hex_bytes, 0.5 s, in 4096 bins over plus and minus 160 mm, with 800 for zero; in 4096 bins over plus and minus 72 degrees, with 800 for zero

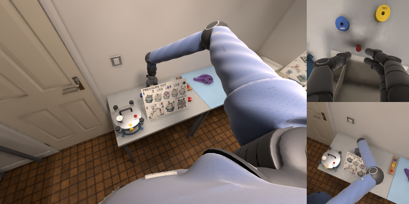R -16 798 784, -1 100 0, 86 1 51, 37, tips 0 -30 177, 15 29 178, -15 29 178. Base. Head -19 50. Camera 909, 0 77 63, 100 0 0

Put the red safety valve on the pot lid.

80A7F58ED800800800C04800800800800800800800800800800800800800800
